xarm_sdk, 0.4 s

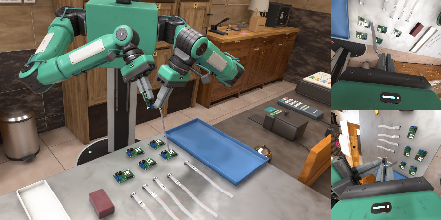R 637 103 243, 57 36 -73, -39 -66 -64, 6. L 668 137 237, 0 -36 -93, 71 -66 25, 4. Camera 1416 43 608, -88 13 -46, 10 99 9
right.set_servo_cartesian([637.3, 102.9, 242.8, -139.1, -13.8, -42.2])
right.set_gripper_position(45)
left.set_servo_cartesian([667.9, 137.3, 236.5, 164.9, 14.9, 43.4])
left.set_gripper_position(34)

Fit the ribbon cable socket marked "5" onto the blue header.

right.set_servo_cartesian([637.8, 103.7, 244.3, -138.7, -13.8, -42.3])
right.set_gripper_position(0)
left.set_servo_cartesian([661.8, 126.4, 224.4, 164.9, 14.9, 43.3])
left.set_gripper_position(56)
